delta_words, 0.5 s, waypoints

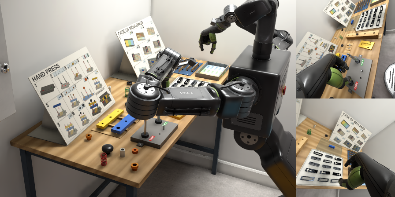R 303 597 1810, 0 100 -1, -69 0 72, 27, tips 15 18 125, 15 76 126, 7 44 74, -10 40 66, -21 39 60. L 63 663 1362, 2 99 -10, 41 -10 -91, 20, tips 15 -29 124, 21 -65 125, 4 -64 125, -13 -64 122, -28 -66 109. Base. Camera 828, 1 43 90, 100 -2 0

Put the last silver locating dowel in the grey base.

R right 0 open 1t501500500i500500500m499500499r500500499l501500499 L left 5 down 99 away 7 tipnear 3 ccw 11 tipright 1 close 1t500499500i499501500m501501500r500500500l500500500 B500500500
